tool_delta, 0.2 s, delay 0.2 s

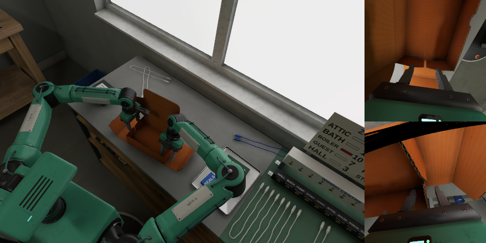R -42 1044 551, -24 89 -39, 84 0 -54, 50. L -219 1007 719, 1 100 1, -55 1 -84, 58. Base. Camera 1888, 3 80 59, 100 -4 0

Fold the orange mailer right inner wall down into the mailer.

R465516431500500500500 L499500508500499500501 B500500500
